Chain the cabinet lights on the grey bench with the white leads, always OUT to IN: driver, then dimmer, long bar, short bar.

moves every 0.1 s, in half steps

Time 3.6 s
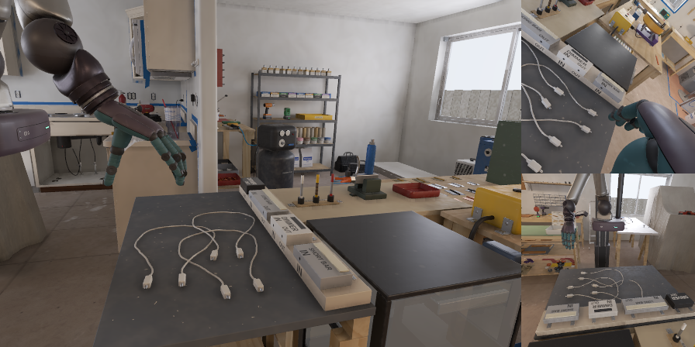C514 R449538387500600500596500527096t515488623i521606624m504606625r487607622l472604602e392411409

hold
hold
hold
hold
hold
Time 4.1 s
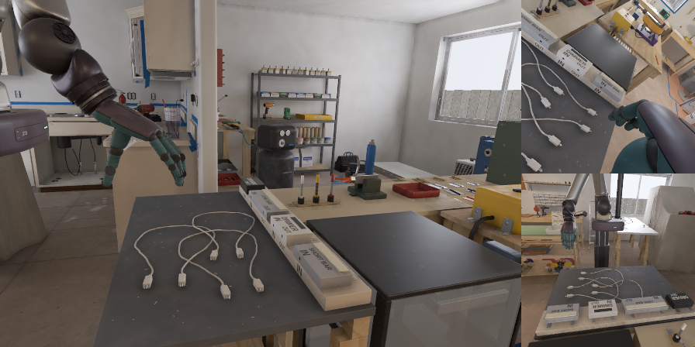C514 R449538386500600500596500527096t515488623i521606624m504606625r487607622l472604602e392411409

hold
hold
R497506500e500508500
R497520500e500522500
R497540500e501540499
R497556500e506554498
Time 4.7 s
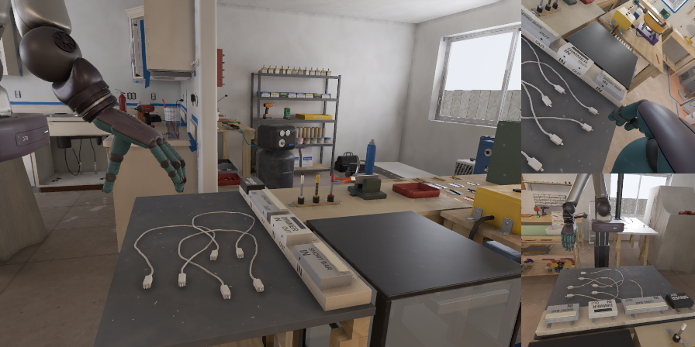C514 R449542386500600500596500527096t515488623i521606624m504606625r487607622l472604602e392414409

R497566500e510562496
R497562500e506560498
R497558500e503558497
R500554500e500554500
R499552499e500554500
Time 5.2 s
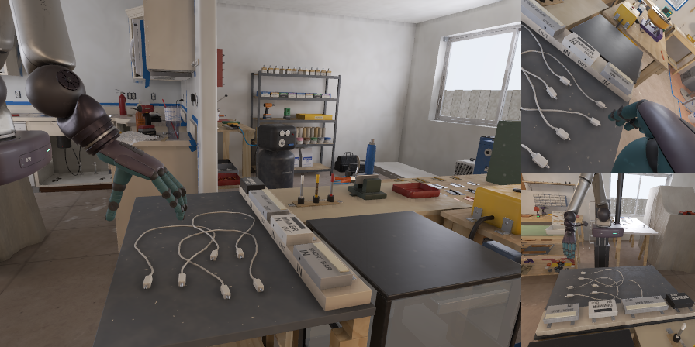C514 R449555386500600500596500527096t515488623i521606624m504606625r487607622l472604602e393426408

R499552499e499554501
R497546500e494552502
R499536501e488544505
hold
R497508500
